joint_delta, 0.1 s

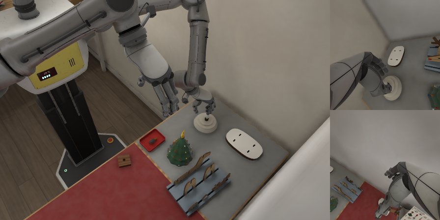R joints 114 29 -64 73 -103 95 -113, 611 105 650, 0 0 -100, 100 0 0, 104, tips 9 -10 133, 25 112 135, 7 113 135, -11 113 131. L joints 87 77 -121 109 -135 59 -57, 531 462 198, 1 0 -100, -65 -76 -1, 37, tips 14 -24 134, 25 -78 135, 7 -77 135, -11 -78 132. Torso joints 890. Base. Camera 928 -168 1111, -45 43 -78, 67 74 2

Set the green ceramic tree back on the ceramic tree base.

R500499500499500500500500 L544492515539529523459507t499504500i500496500m500495500r500496499 B500500500
